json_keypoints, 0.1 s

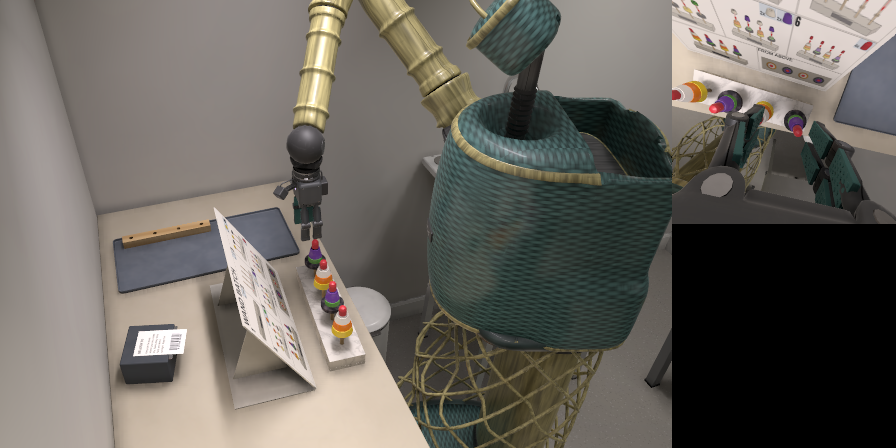R 483 -112 1128, 0 0 -100, 26 -97 0, 60. Base. Camera 453 1080 2058, -3 -79 -61, -100 3 1
{"arm": {"points": [482.7, -112.3, 1247.5, 472.4, -73.2, 1127.6, 493.2, -150.6, 1127.4]}, "base": [0.0, 0.0, 0.000]}

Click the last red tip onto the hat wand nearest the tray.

{"done": true}
